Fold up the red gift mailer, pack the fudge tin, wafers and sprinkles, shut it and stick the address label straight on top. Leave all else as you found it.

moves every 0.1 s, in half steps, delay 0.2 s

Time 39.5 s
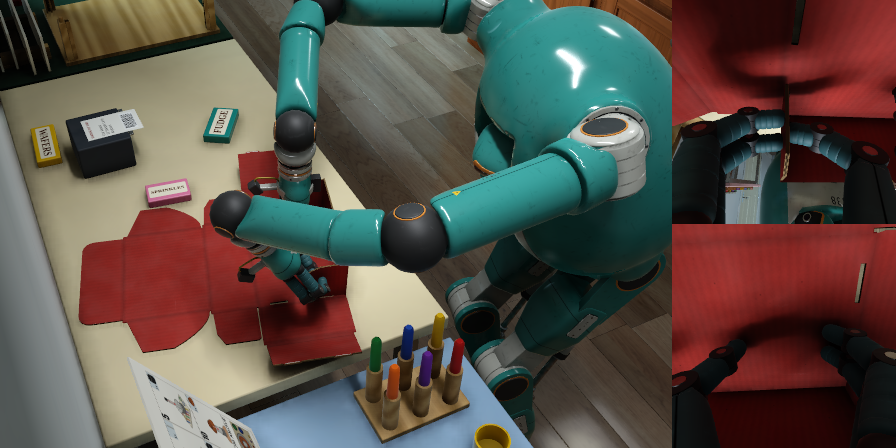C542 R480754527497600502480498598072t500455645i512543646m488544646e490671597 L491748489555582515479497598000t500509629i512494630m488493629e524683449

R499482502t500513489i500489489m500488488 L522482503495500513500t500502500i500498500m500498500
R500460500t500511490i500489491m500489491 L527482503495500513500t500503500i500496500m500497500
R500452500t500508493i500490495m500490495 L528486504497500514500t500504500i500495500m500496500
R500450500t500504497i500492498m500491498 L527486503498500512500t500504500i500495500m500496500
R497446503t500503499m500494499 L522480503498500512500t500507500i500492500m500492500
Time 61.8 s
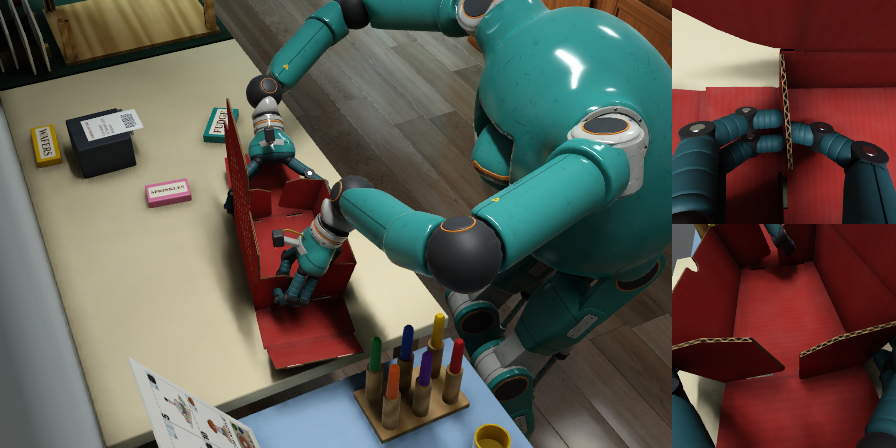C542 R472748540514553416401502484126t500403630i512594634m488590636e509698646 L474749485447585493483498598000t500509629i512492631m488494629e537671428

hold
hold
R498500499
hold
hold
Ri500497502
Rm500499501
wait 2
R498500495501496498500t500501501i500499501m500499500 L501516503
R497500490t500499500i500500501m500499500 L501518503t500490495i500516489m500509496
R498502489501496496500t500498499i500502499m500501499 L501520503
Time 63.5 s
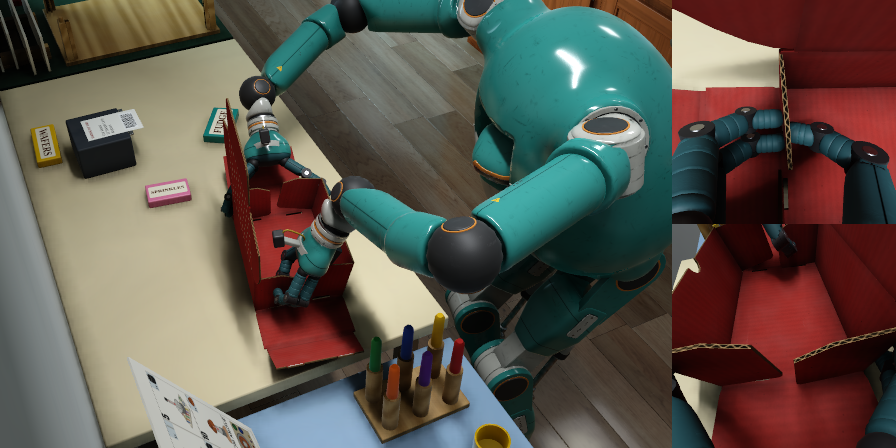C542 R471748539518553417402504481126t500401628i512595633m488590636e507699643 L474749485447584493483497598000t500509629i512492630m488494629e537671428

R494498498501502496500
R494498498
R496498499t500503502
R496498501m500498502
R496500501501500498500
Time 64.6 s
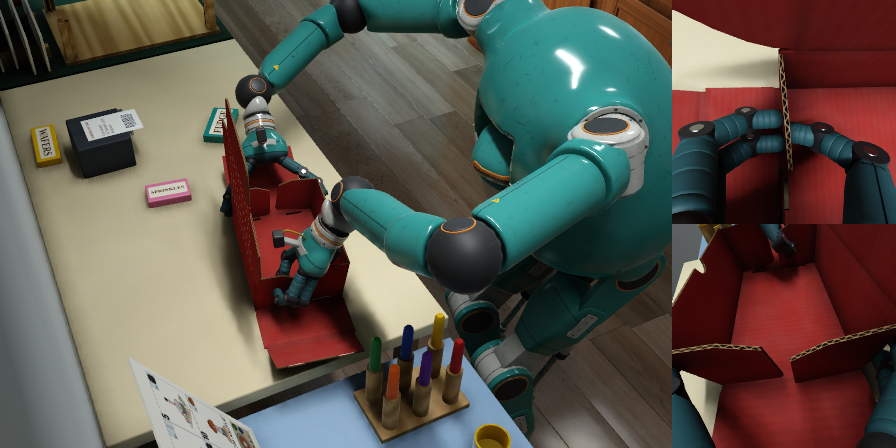C542 R470747539520553418402505480126t500405631i512593635m488588638e507699642 L474749485447584493483497598000t500509628i512492630m488494629e537671428

Rt500507505i500495503m500491505
Rt500508505i500494503m500489506
Rt500508505i500494503m500489506
Rt500508505i500494503m500488506
Rt500508505i500494503m500488506
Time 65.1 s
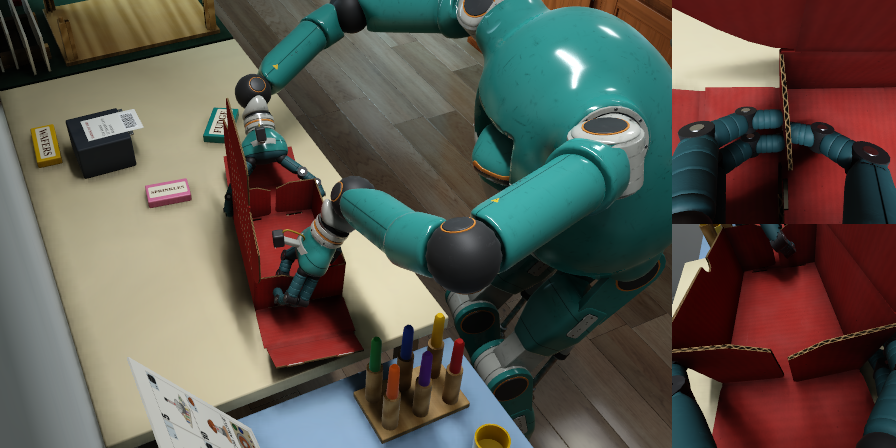C542 R470747540520553418402506480126t500410635i512587638m488585639e507699643 L474749486447584493483497598000t500509628i512492630m488494629e537671428

Rt500508505i500494503m500487506
Rt500508505i500494503m500486506
Rt500509505i500493503m500485506 L502520501t500491495i500510496m500507497
Rt500511505i500493503m500484506 L502518501t500497498i500504499m500503499
Rt500512506i500492504m500483507 L502514501t500501500i500499500m500499500
Ri500492504m500482507 L502512501t500502500i500498500m500498500
Rt500513506i500491504m500481507 L500506500t500504500i500497500m500497500
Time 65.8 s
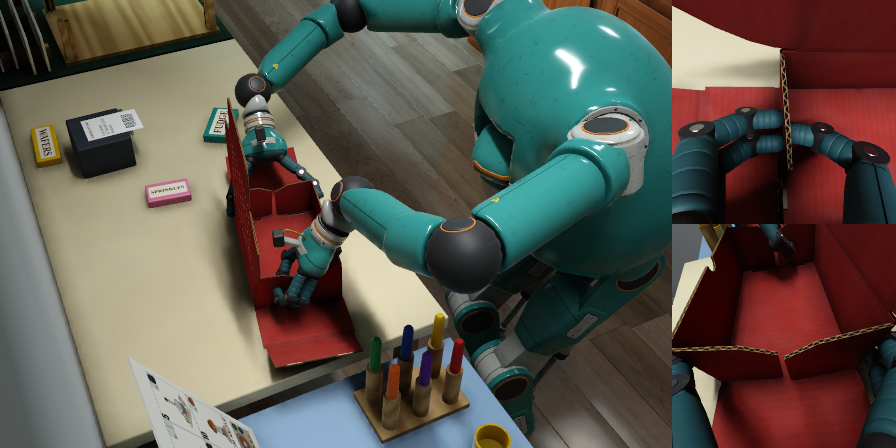C542 R470747540520553418402506480126t500413637i512582640m488582641e507699643 L474749486447584493483497598000t500509628i512492630m488494629e537671428

L498498499t500505500i500496500m500496500
Rt500515507i500490504m500480507 L500490500t500509501i500489500m500488501
L516468502t500508501i500488499
R500502500t500516507i500489504m500479507 L532446500t500502501i500496500m500495501
L539436490504500495500t500507501i500493500m500491501e531452477
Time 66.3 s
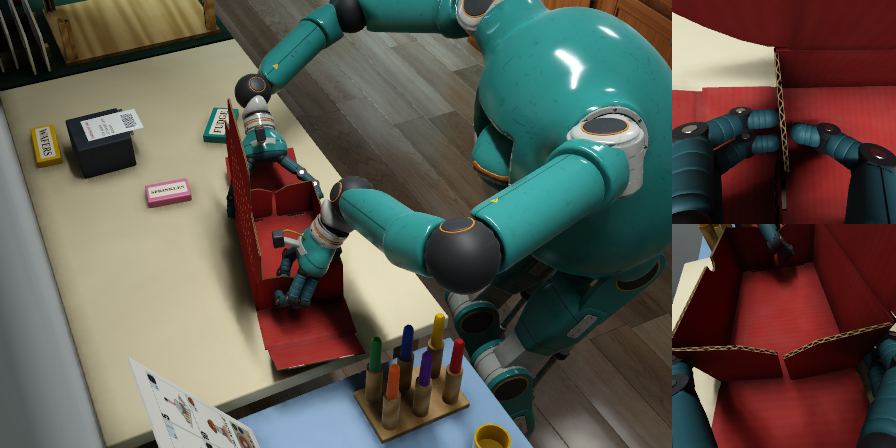C542 R470747540520553418402506480126t500413637i512581641m488582642e507699643 L475749486448585493484498599011t500515629i512486631m488489629e537671428

L540440476508500488500t500510500i500492500m500490501
L531460454512500477500i500492500
L518482436517500470500
L512492430519500469500
L510492429519500469500
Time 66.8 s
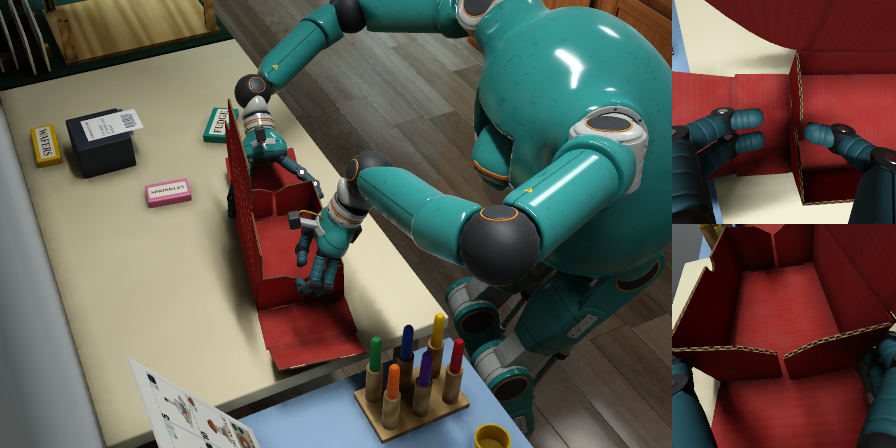C542 R470747540520553418402506480126t500413637i512580641m488581642e507699642 L485734481456590498483494598036t500527629i512474630m488474631e548660421

L510492429519500469500
L512498430519500469500
L512518430518500472500
Rt500515507 L514542431517500476500
L511566449510500484500e499526496
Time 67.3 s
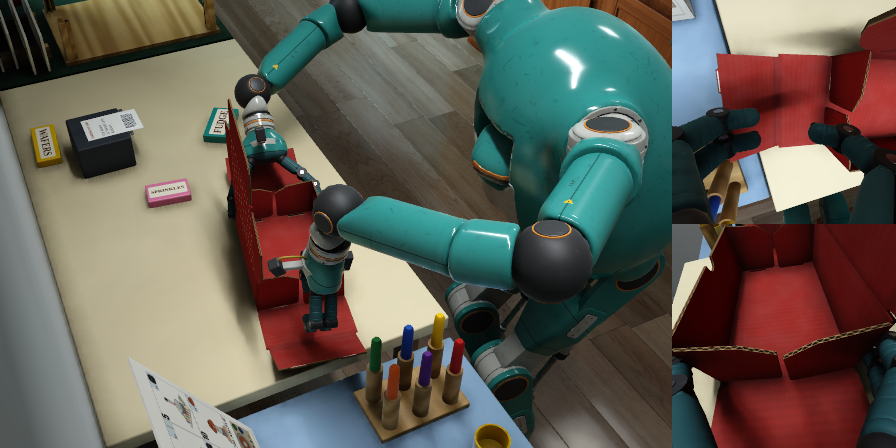C542 R470747540520553418402506480126t500413637i512580641m488581642e507699642 L488732463480597514480482596040t500530629i512472630m488472631e560659413

L507582468e492528499
Ri500489505m500479508 L503576491500500500500e491526501
L501558504502500501500
L494532517
L495518526t500498500
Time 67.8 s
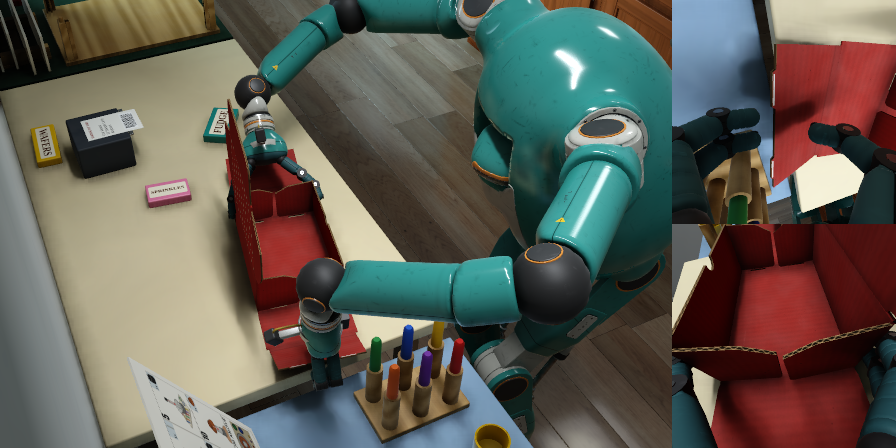C542 R470747540520553418402506480126t500413637i512580641m488581642e507699642 L491750450495597524477476594040t500529629i512472630m488472631e560667412

L493490525t500496500i500502500m500502500
L495472520t500498500
L497462520501500503500t500497499m500502499
L495458521t500495498i500504498m500504498
L497472516t500501500i500501500m500501500
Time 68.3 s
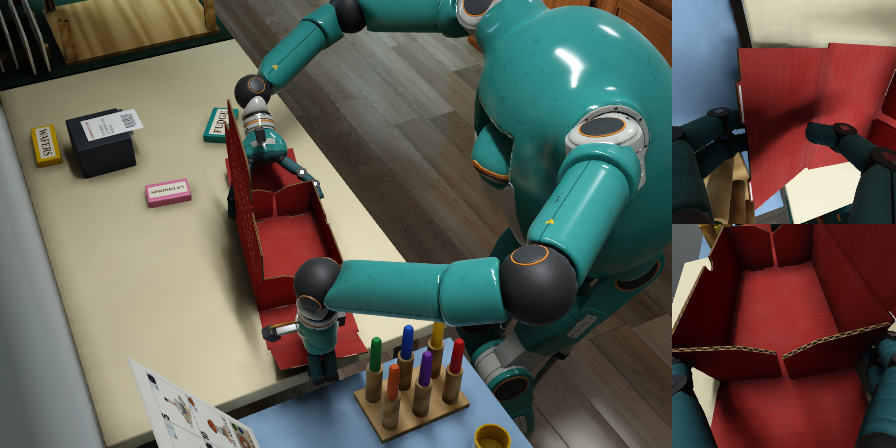C542 R470747540520553418402506480126t500413637i512580642m488581643e507699642 L489752455495597525477475594037t500527629i512473630m488473631e557668413

Rt500514507i500488505 Lt500502501m500500501
L500500500i500499501m500498501
hold
L499496502499500502500
L497476516498500506500
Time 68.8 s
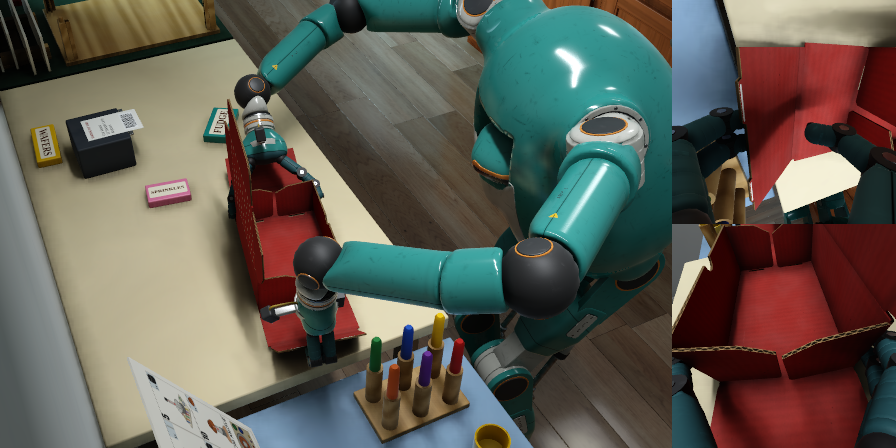C542 R470747540520553418402506480126t500412637i512580642m488580643e507699642 L489745458494597525477474594035t500527629i512474630m488474631e557666414

L492452529496500511500
L490440541494500517500m500501500
L489440549495500520500
L487444555496500518500i500501500e492468510
L485450561495500513500
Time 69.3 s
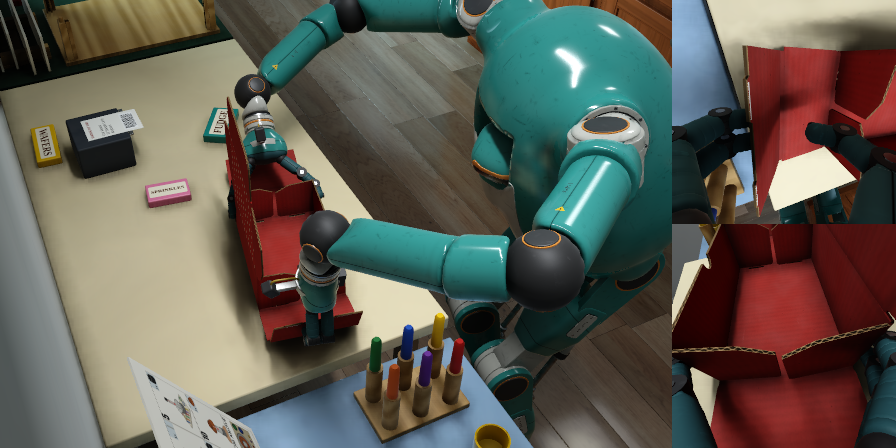C542 R470747540520553418402506480126t500412636i512579642m488580643e507699642 L487736464486596522479475595037t500527629i512473631m488473631e558662414

L484458569497500509500
L483466572i500502500
Ri500489504m500481506 L481478574499500502500i500501500
L481486574
L482494574m500502499e451494544
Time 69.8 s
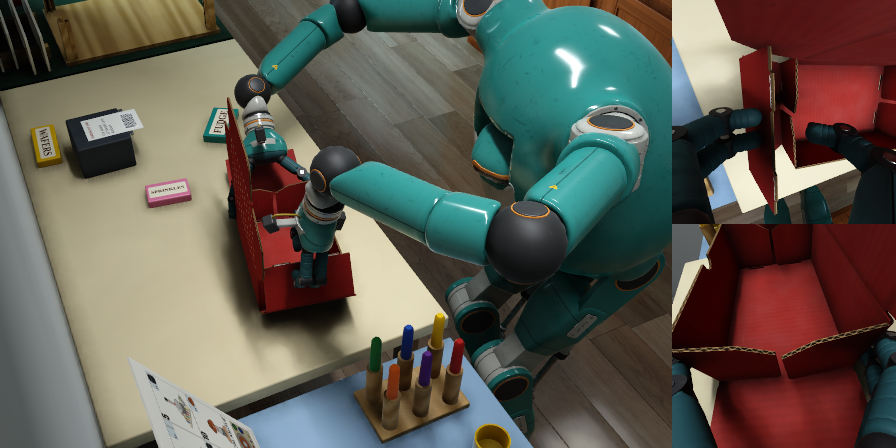C542 R470747540520553418402506480126t500412636i512579642m488580643e507699642 L483723481475595519482476595037t500527629i512474631m488473631e551656419

L486500563e458494542
L497500516
L507498467
L514500441
L515500439
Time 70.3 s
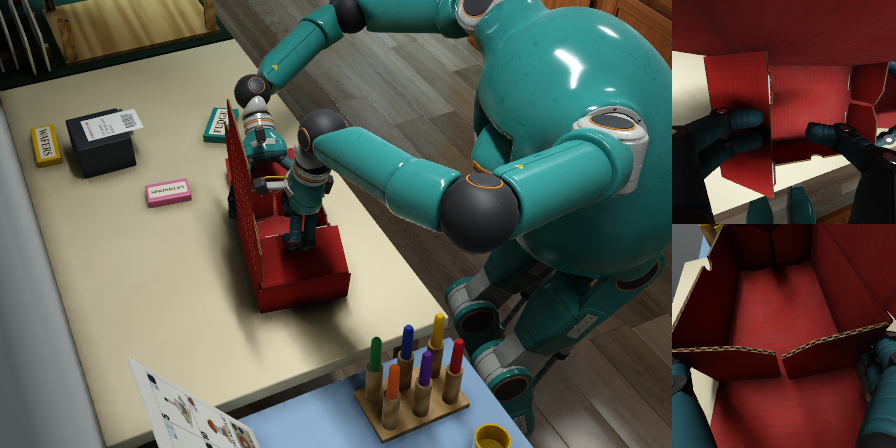C542 R470747540520553418402506480126t500412636i512579642m488580643e507699642 L479721497475595519482476595036t500527629i512474631m488474630e541654428

L513504443
L513510445t500504500i500495500m500496501
L513516445t500509505i500487509m500485510
L515518446t500512511i500488510m500483513
L515506446498498499500t500511511m500486511e537496479
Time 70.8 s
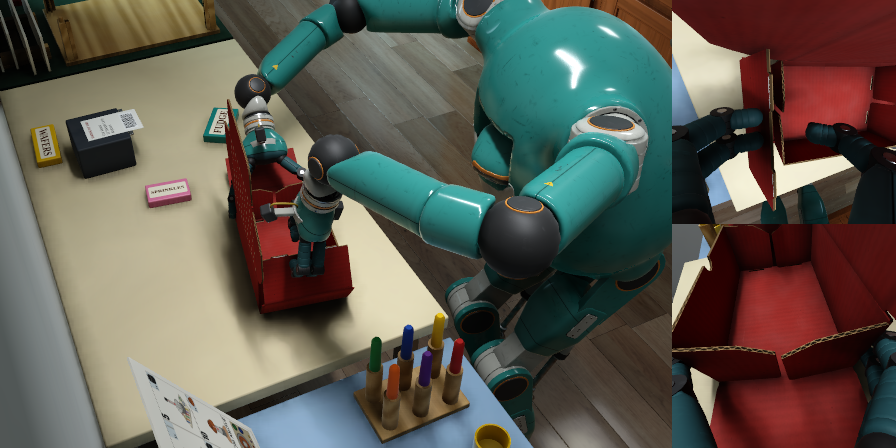C542 R470747540520553418402506480126t500412636i512579642m488580643e507699642 L483722481474595519482476595037t500528629i512474631m488474630e552656419

L515492446497496497500t500507507i500495505m500495505e536488483
L513484445497494497500m500500501
L513486445497494497500t500502501m500502499
L514488448496496499500t500501500m500502499
L513492450
